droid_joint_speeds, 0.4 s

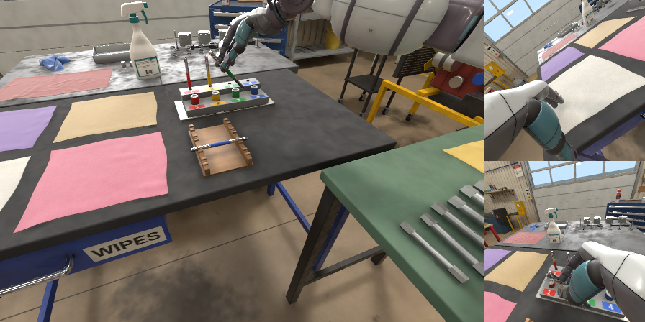R joints 135 52 -90 89 100 -47 46, 895 -170 1026, -4 60 -80, 100 5 -1, 4, tips 22 45 153, 30 69 154, 5 70 155. L joints 34 60 32 116 64 -90 8, 598 579 892, 0 0 -100, -100 0 0, 119, tips 21 13 152, 30 -130 154, 6 -130 154. Torso joints 278. Base. Head -17 41. Camera 259 -25 1234, 72 -22 -66, -30 -96 0

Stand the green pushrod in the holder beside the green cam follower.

[-0.36, -0.06, 0.37, -0.43, 0.65, 0.13, -0.51, 1.00, 0.000, 0.000, 0.000, 0.000, 0.000, 0.000, 0.000, 0.000, 0.000, 0.00, 0.00, 0.00, 0.00, 0.00, 0.00, 0.00, 0.00, 0.000, 0.000, 0.000, 0.000, 0.000, 0.000, 0.000, 0.000, 0.000, 0.000, 0.000, 0.000, 0.000, 0.00, 0.00]
